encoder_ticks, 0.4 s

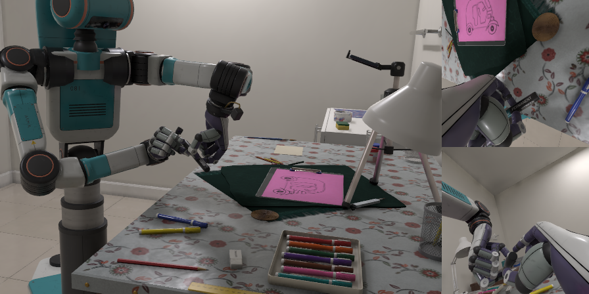R joints 50 3 -84 102 -69 -97 127, 523 124 895, 95 29 -11, 29 -69 67, 16, tips 15 23 121, 15 74 123, 7 34 81, -8 30 73, -17 31 64. L joints 96 31 -82 71 104 -108 138, 577 123 870, -24 -67 -71, 30 -74 60, 0, tips 17 -35 104, 19 -59 104, 7 -32 70, -8 -29 64, -17 -31 57. Torso joints 263. Camera 1581 -414 1167, -83 51 -22, 51 86 4
2617,2087,1095,3204,1267,939,3498,16,15,23,121,15,74,123,7,34,81,-8,30,73,-17,31,64,3146,2402,1110,2850,3237,814,3619,0,17,-35,104,19,-59,104,7,-32,70,-8,-29,64,-17,-31,57,263

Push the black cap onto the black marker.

2614,2086,1093,3210,1264,936,3493,15,15,23,122,15,71,123,6,36,85,-9,31,78,-18,33,71,3145,2404,1110,2853,3237,815,3620,0,19,-51,94,22,-44,94,7,-32,70,-8,-29,63,-17,-31,57,263
